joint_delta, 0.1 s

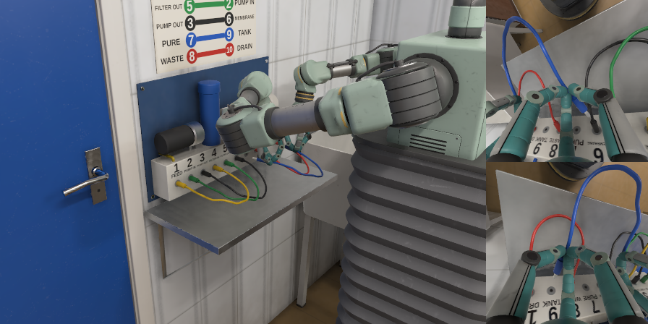R joints 78 39 -89 96 113 -87 9, 515 -151 109, 0 24 -97, 30 93 22, 1, tips 0 -11 147, 6 5 146, -4 5 144. L joints 69 13 -72 81 112 -107 15, 517 -21 110, -8 -24 -97, -12 97 -23, 1, tips 0 11 146, 4 -5 145, -6 -5 144. Torso joints 457. Base. Camera -231 987 628, 60 -70 -39, -76 -65 -1

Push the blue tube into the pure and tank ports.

R483475531395530480327511t500520488i478486483m516487486 L502418533338485492305509t500481489i482514485m518512486 B500500500
